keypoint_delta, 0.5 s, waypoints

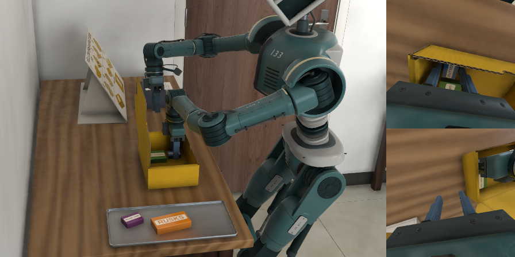R -97 854 1819, 7 95 -29, 21 -30 -93, 40. L -23 955 1677, 0 100 1, 20 1 -98, 42. Base. Camera 976, 2 46 89, 100 -4 0

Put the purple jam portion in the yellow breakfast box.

L500477500501501495499501504 B500500500
